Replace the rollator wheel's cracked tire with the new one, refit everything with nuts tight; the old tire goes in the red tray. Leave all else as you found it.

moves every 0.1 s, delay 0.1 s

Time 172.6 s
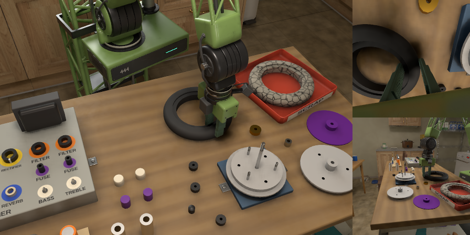C547 R525693415500600500552500414036e498526459

R500500500
hold
hold
hold
hold
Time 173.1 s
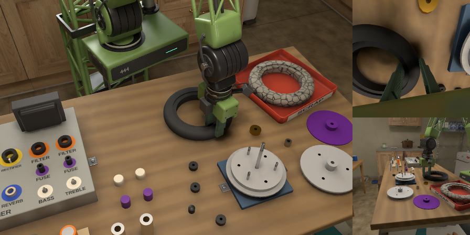C547 R525693415500600500552500414036e498526459

R500498500
R501494499
R503481495
R506468490
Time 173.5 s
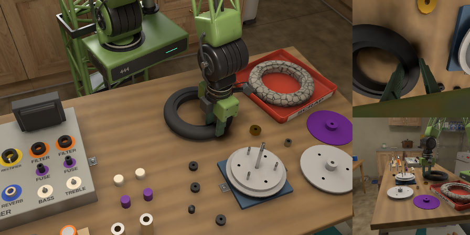C547 R526689414500600499552499414036e496525461

R512459481
R517458471
R521460465
R523463463
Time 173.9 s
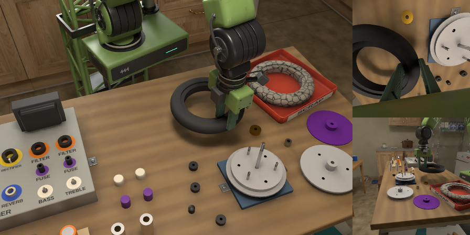C547 R533672403500600500552500414036e493521467

R524467461
R525470459
R526473458
R526476457
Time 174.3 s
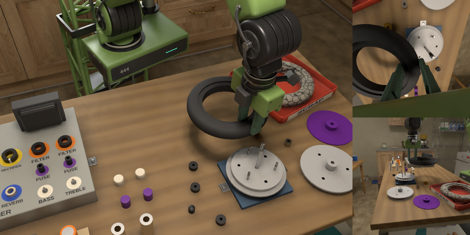C547 R544658385500600500552500414036e495524462

R527480455
R527485455
R525502459
R521520466
